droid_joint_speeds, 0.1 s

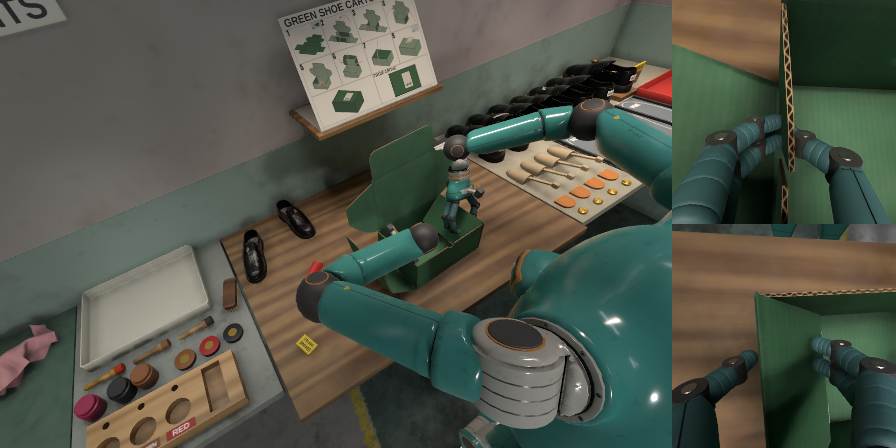R joints 95 47 -89 80 115 -82 -46, 458 -129 73, -36 10 -93, -4 99 12, 54, tips 0 -36 145, 12 35 146, -12 36 146. L joints 79 47 -81 114 -140 77 5, 497 98 31, 52 0 -86, 5 -100 3, 0, tips 0 6 145, 12 -8 146, -12 -7 146. Torso joints 465. Base. Camera -28 460 824, 67 -26 -70, -48 -87 -14

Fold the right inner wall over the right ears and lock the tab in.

[-0.06, -0.28, -0.25, -0.35, 0.19, -0.13, -0.15, 0.57, 0.000, 0.000, 0.000, 0.000, 0.000, 0.000, 0.000, 0.000, 0.000, -0.02, -0.02, -0.01, -0.02, 0.00, -0.02, 0.00, 1.00, 0.000, 0.000, 0.000, 0.000, 0.000, 0.000, 0.000, 0.000, 0.000, 0.005, 0.000, 0.000, 0.00]
